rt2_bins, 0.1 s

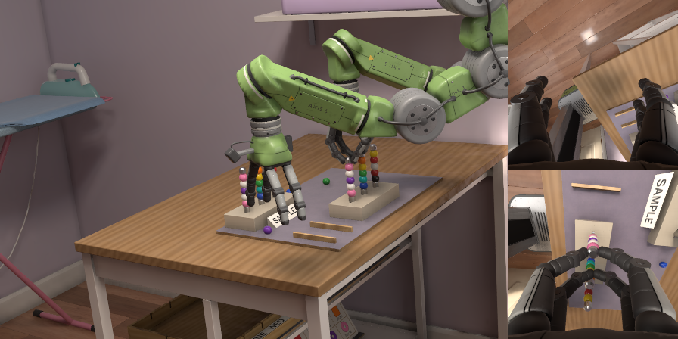R 432 39 147, -1 0 -100, 100 4 -1, 11, tips 18 -13 146, 18 14 146, -18 7 143, -18 -6 143. L 408 435 157, 0 -1 -100, 84 -54 0, 126, tips 18 74 147, 18 -74 147, -18 -74 147, -18 74 147. Base. Camera -432 1773 676, 53 -80 -27, -85 -52 -11

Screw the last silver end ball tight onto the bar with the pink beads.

0 128 128 128 128 128 128 230 128 128 128 128 128 128 128 129 128 128 127 128 128 128 128 128 128 128 0 128 128 128 128 128 128 128 128 128 128 128 128 128 128 128
